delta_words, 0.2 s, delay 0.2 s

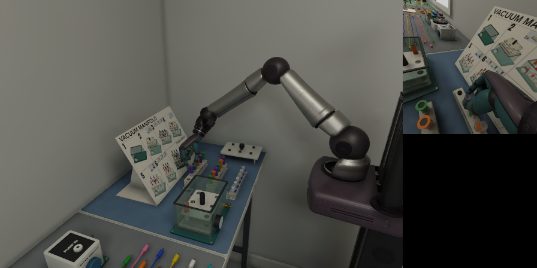R -51 561 983, 12 92 -37, -95 -1 -31, 5, tips 15 31 125, 15 59 127, 6 44 74, -10 40 66, -22 39 59. Base. Camera 643, 0 39 92, 100 1 0

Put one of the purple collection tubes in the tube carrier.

R up 26 near 1 ccw 1 close 5t501512496i502488495m500500498r500500498l501500497 B500500500
